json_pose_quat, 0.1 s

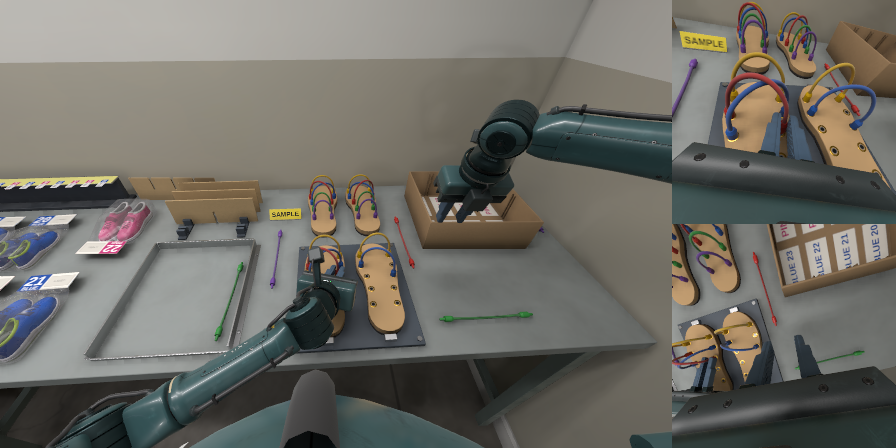R 508 -268 202, 28 -2 -96, -8 -100 -1, 30. L 495 -35 59, 84 -27 -47, -30 -95 1, 10. Base. Camera 112 -6 540, 75 -5 -66, -7 -100 0
{"right": {"position": [0.508, -0.268, 0.202], "rotation": [0.002, 0.989, -0.041, 0.142], "gripper": 0.030}, "left": {"position": [0.495, -0.035, 0.059], "rotation": [0.083, 0.847, -0.127, 0.509], "gripper": 0.010}, "base": [0.000, 0.000, 0.000]}

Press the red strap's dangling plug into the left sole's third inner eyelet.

{"right": {"position": [0.509, -0.269, 0.201], "rotation": [0.002, 0.989, -0.041, 0.141]}, "left": {"position": [0.494, -0.035, 0.055], "rotation": [0.080, 0.855, -0.128, 0.497], "gripper": 0.000}}
